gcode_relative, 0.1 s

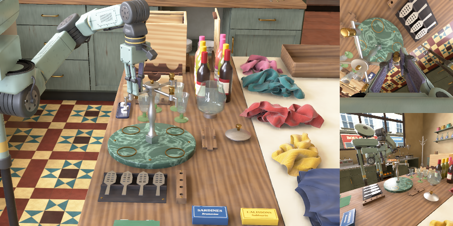R 594 65 273, 1 0 -100, -67 -74 0, 16. Base. Camera 708 -1403 858, 0 91 -42, 100 1 2

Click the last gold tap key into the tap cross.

G91 G1 X-5.7 Y11.2 Z3.5 A0.0 B0.0 C-0.5 S0.4
